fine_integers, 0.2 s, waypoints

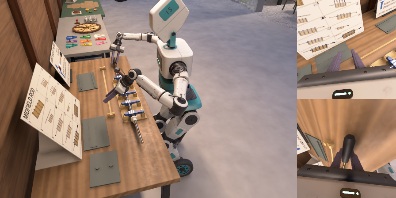R 488 -467 35, 29 55 -79, -90 -13 -42, 31. L 522 300 183, 69 -19 -70, -26 -96 0, 41. Base. Camera 405 1458 994, -10 -80 -59, -99 13 -2
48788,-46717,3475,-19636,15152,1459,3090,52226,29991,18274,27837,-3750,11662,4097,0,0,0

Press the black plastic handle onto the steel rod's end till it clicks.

48756,-46516,3677,-19641,15182,1425,0,52230,30018,18263,27837,-3747,11660,4097,6,-8,-2
